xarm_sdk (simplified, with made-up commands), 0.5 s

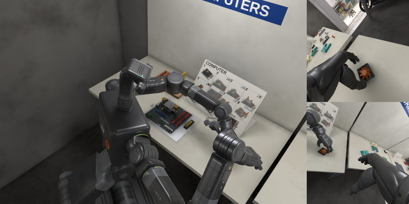R 341 -444 334, 0 0 -100, 100 0 0, 96, tips 15 -12 123, 21 106 124, 4 106 125, -13 107 122, -28 104 102. L 498 -222 53, 0 0 -100, -2 100 0, 72, tips 15 -3 125, 23 -90 126, 6 -90 125, -9 -40 66, -22 -39 60. Base. Camera -128 -767 1110, 27 67 -69, 93 -37 1
right.set_servo_cartesian([341.0, -444.3, 333.8, -179.9, 0.0, 90.0])
right.set_gripper_position(850)
right.move_thumb(14.9, -12.0, 123.1)
right.move_index(21.1, 105.6, 124.2)
right.move_middle(3.9, 106.3, 125.3)
right.move_ring(-12.5, 106.7, 121.6)
right.move_little(-28.1, 104.4, 102.2)
left.set_servo_cartesian([498.3, -221.8, 52.7, -180.0, 0.0, -178.9])
left.set_gripper_position(635)
left.move_thumb(14.8, -3.2, 124.5)
left.move_index(23.4, -89.8, 125.8)
left.move_middle(6.4, -89.9, 125.4)
left.move_ring(-9.5, -39.7, 65.7)
left.move_little(-21.6, -39.0, 59.6)
base.move(0.0, 0.0, 0.0)

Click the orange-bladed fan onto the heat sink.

right.set_servo_cartesian([341.2, -444.2, 333.7, -179.8, -0.1, 90.0])
left.set_servo_cartesian([497.8, -221.0, 28.8, -180.0, 0.0, -178.9])
left.set_gripper_position(634)
left.move_thumb(14.9, -3.9, 124.5)
left.move_ring(-9.5, -40.1, 65.2)
left.move_little(-21.2, -39.0, 59.0)
